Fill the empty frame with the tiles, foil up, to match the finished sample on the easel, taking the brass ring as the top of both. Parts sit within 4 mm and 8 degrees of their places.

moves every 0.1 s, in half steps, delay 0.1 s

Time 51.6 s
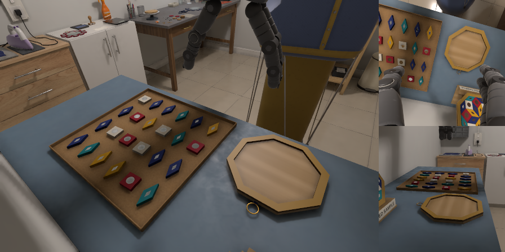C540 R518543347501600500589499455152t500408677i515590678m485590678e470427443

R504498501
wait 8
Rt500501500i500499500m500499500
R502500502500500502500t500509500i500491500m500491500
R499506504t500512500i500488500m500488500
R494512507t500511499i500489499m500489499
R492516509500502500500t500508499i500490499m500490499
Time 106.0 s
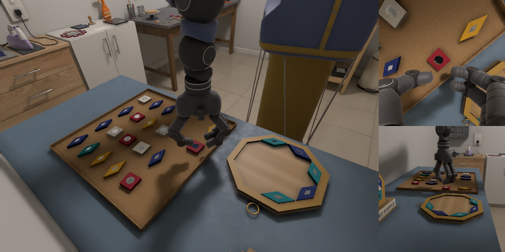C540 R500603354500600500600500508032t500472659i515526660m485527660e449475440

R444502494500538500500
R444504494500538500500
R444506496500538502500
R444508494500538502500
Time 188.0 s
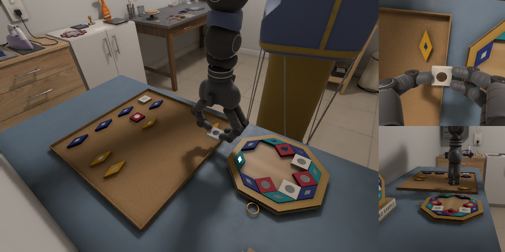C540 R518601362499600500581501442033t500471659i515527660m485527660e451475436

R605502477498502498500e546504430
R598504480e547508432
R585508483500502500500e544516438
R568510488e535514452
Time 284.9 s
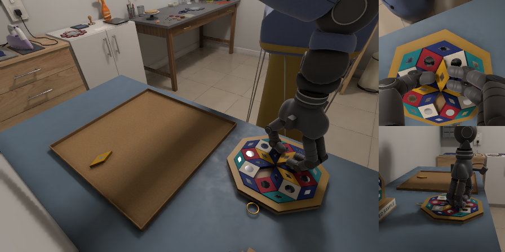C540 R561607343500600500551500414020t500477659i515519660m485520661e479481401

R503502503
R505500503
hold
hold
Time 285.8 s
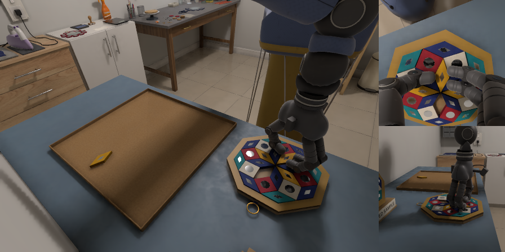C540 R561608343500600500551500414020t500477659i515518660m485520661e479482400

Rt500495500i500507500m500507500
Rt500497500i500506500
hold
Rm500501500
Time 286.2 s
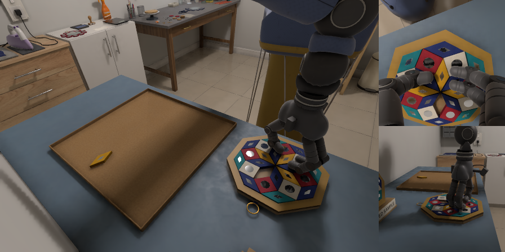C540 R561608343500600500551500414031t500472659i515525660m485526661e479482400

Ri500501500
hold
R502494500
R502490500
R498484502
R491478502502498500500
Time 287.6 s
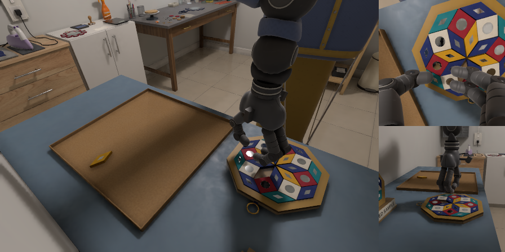C540 R535601345500600500557500418032t500472659i515526660m485527660e464476417

R396498509500492500500e459500557
R398498507502492500500
R394498506502492502500
R398498507500492502500
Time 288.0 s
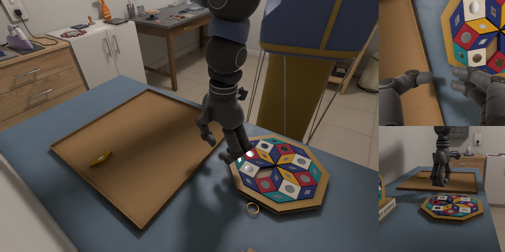C540 R515601346501600500562500421032t500472659i515526660m485527660e456475429

R396498507500492502500e471502549
R398500509500492502500e477500542
R398500507500492502500e480502539
R398502509500492502500e480506537
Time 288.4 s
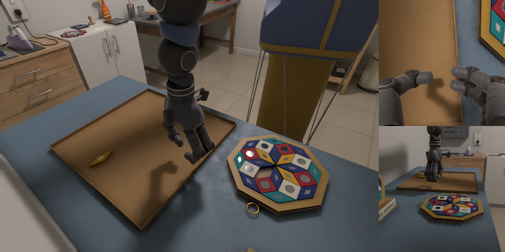C540 R492601347500600500567500425032t500472659i515526660m485527660e450475440

R396504507500492502500e483508531
R394504506500492502500e486506526
R396504507500492500500e487510524
R398504507500492500500e490508518
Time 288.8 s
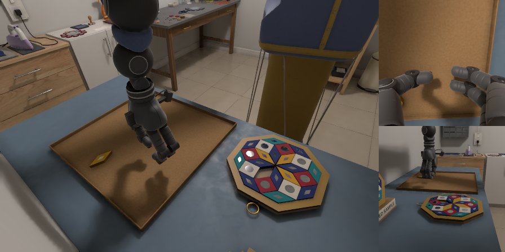C540 R467603348500600500571500430032t500472659i515526660m485527660e446476447

R398506509500492502500
R400508507500492502500
R402512508500494502500
R417514507500494502500
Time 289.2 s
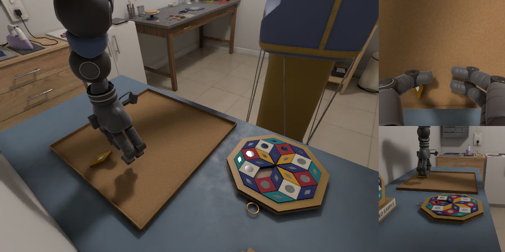C540 R445605350501600500576500435032t500472659i515526660m485527660e444477451

R438514505500494502500e502510492
R458512503e500518492
R477510501499498504500e497528493
R487512501e494536501
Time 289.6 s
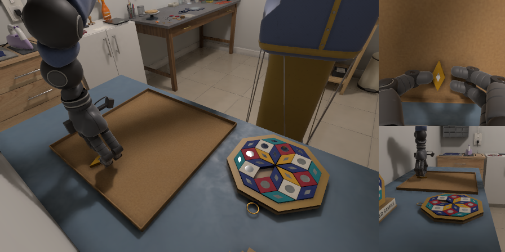C540 R430608351501600500578500437032t500472659i515526660m485527660e443480451

R496508501e497528497
R502504502500500500500
R504502501
hold
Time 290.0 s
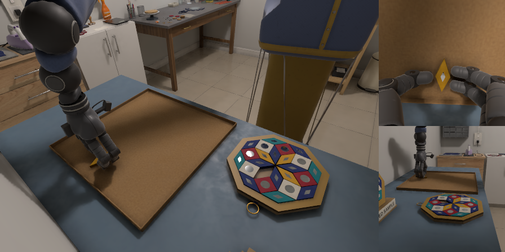C540 R428611351500600500578500438032t500472659i515526660m485527660e442484452

hold
hold
Rt500505500i500495500m500495500
R502496500
Rt500504500i500495500
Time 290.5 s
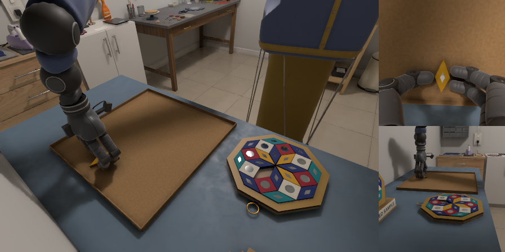C540 R428611351500600500578500438027t500474659i515524660m485524660e442484452

Rt500503500i500496500m500495500
Rt500503500
Rt500500499i500500501m500500501
Rt500502497i500498499m500497498
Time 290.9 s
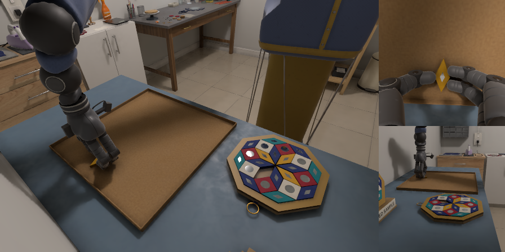C540 R428611351500600500578500438021t500477659i515519660m485521660e442484452

Rt500506496i500495497m500494497
R504494501t500508496i500493497m500492496
R504488501i500494497m500493496
R512482501t500507497i500494498m500493497
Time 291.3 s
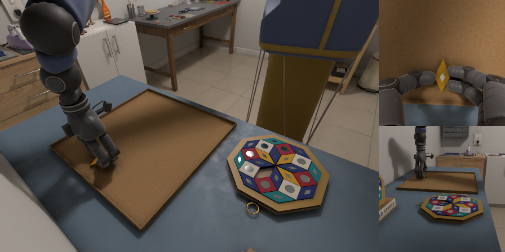C540 R428611351500600500578500438020t500477658i515519660m485521660e442484452

R523476497500502500500t500505498i500496499m500494498
R542472495500504500500m500495498
R561472491500506500500
R580476490500506500500t500505498
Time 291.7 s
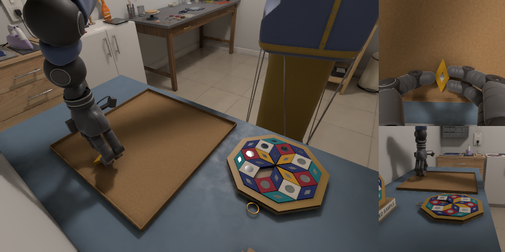C540 R434607350500600500577500436020t500477658i515519660m485520660e442482452

R597480486500508500500e510490480
R610482484500510500500t500504498i500497498m500496498
R612484483500510500500t500505498
R612486485500510500500m500495498
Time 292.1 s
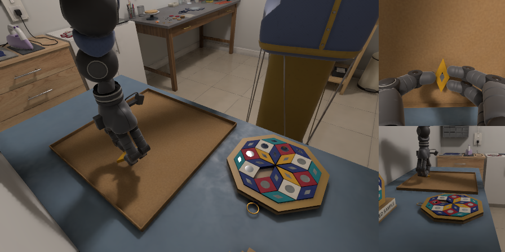C540 R455603347499600500573500431020t500477659i515519660m485520660e444480449

R610490484500510498500e516502464
R612492485500510498500i500496499e522500456
R610492482500510498500e522502456
R612492483500508500500e524506452
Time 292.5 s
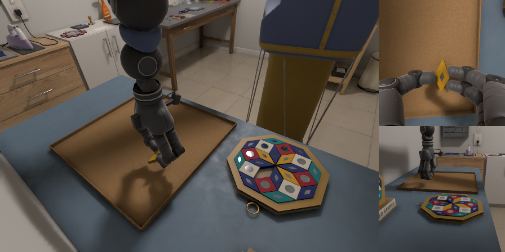C540 R478601343499600500567500426020t500477659i515519660m485520660e447479442

R612494485500508500500e527508449
R614494485500510498500e532502445
R612496483500510498500i500497499e541478441
R610496482500510498500e545476440
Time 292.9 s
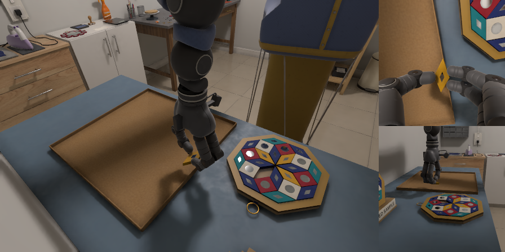C540 R501601340499600500562501422020t500477659i515518660m485520660e453479432

R612498485500510500500e543492442
R612500485500510500500e541510441
R610502484498510500500e543514442
R603506485498508498500t500504498e542516446
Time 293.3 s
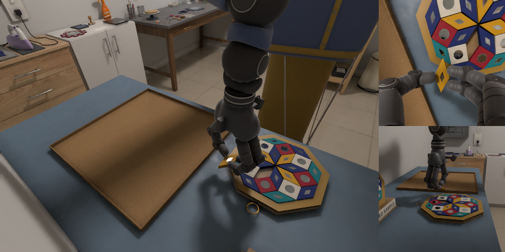C540 R524601336499600500556501417020t500477659i515519660m485520660e463476419

R593508487500508498500e539516451
R570508490500506498500
R550512494500504500500t500503499i500499499m500497498
R531512496
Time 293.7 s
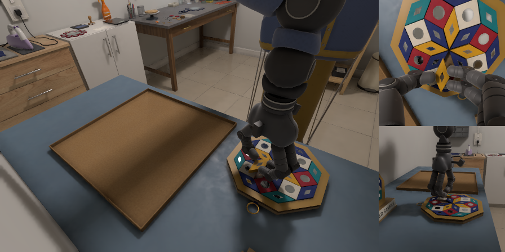C540 R540603334500600500552501415020t500477659i515518660m485520660e472478408

R519510498
R508506500
Ri500498499
hold
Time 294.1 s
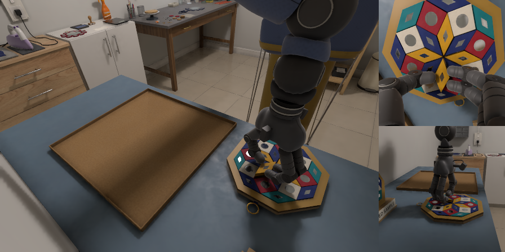C540 R544606333500600501551501414020t500477659i515519660m485520660e474480405

Rt500504498
hold
R502498500
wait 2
R502498500500502500500
R502498498498504500500
R502500498
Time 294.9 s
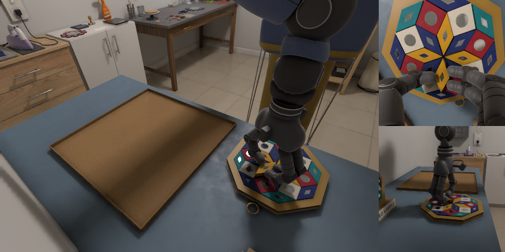C540 R544606333500600500551500414020t500477659i515519660m485520660e474480405

R502502500
hold
R503502503
R503502503
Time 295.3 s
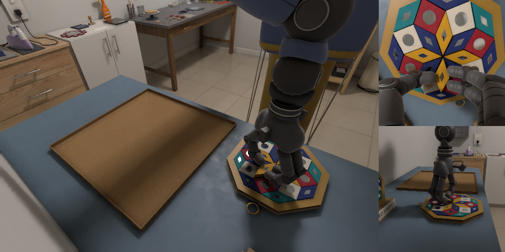C540 R544607333500600500550500413020t500477659i515519660m485520660e474481405

R502504500
R502504500
R502504500
hold
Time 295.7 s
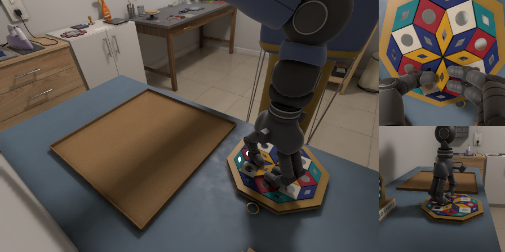C540 R544608333500600500550500413020t500477659i515519660m485520660e474482405

hold
R503498503
hold
hold
hold
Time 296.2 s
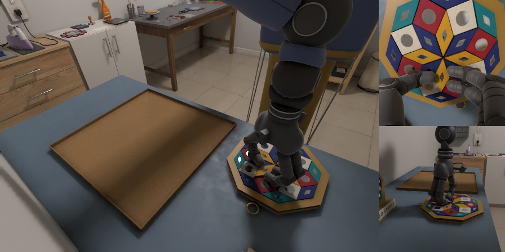C540 R544608333500600500550500413020t500477659i515519660m485520660e474482405

Rt500502499i500499500m500498499
Rt500501500i500499500m500499500
Rt500498500i500502500m500502500
Rt500497500i500503500m500503500
Rt500495500i500507500m500506500
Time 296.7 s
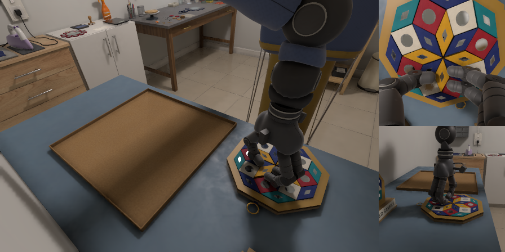C540 R544608333500600500550500413022t500476659i515519660m485521660e474482405

Rt500491500i500512500m500510500
hold
Rt500495499
Rt500498500
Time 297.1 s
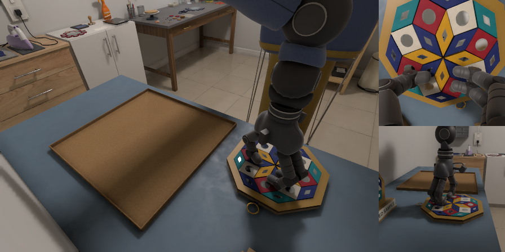C540 R544608333500600500550500413041t500467659i515530660m485530660e474482405

Rm500501500
R502494500
R502490500
R502482500
R504474501
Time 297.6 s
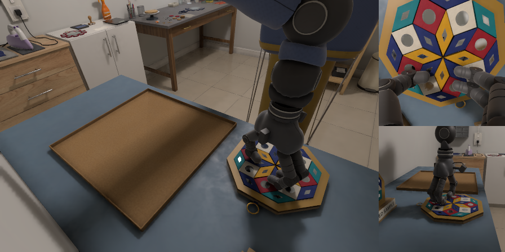C540 R544608333500600500550500413043t500466659i515532660m485532660e474482405

R503460503e503476503
R505444505e505456507
R506428509e512422513
R510418519502500500500e511420517
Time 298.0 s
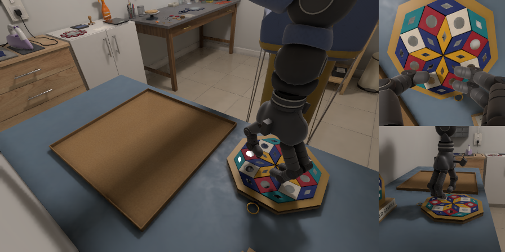C540 R544600333500600499550499413043t500466659i515532660m485532660e474476407

R513408523e506432522
R513406523e499446524
R512412521e505438524
R511424515e516426522
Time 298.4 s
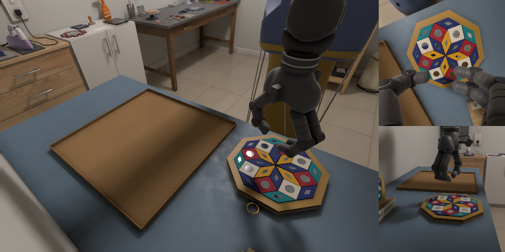C540 R546582338500600500550500413043t500466659i515532660m485532660e475460411

R509442508e517440516
R505458503e510464512
R502476502e501490506
hold
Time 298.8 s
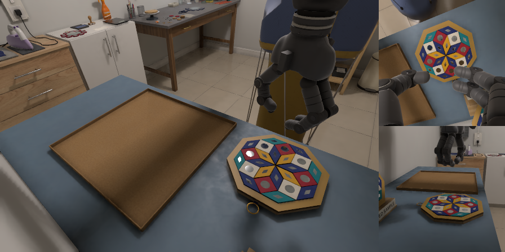C540 R548569340500600500550500413043t500466659i515532660m485532660e478447415

hold
hold
hold
hold
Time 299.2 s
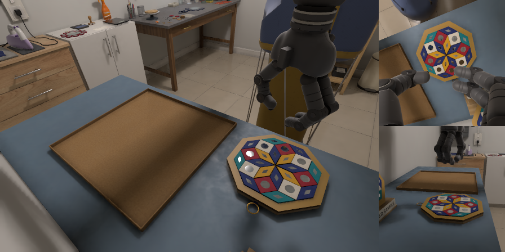C540 R547568340500600500550500413043t500466659i515532660m485532660e478447416

hold
hold
hold
hold
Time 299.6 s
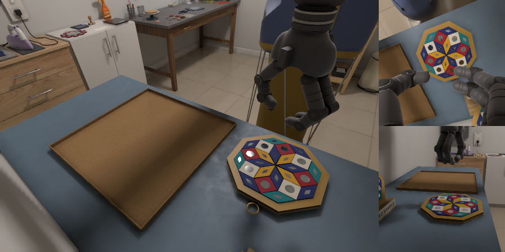C540 R547568340500600500550500413043t500466659i515532660m485532660e478447416

hold
hold
hold
hold
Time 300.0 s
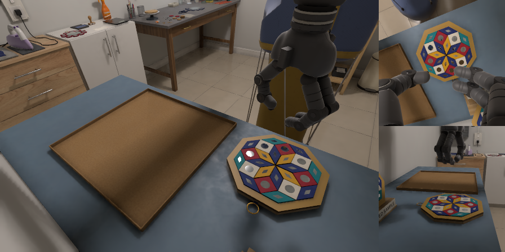C540 R547568340500600500550500413043t500466659i515532660m485532660e478447416

done
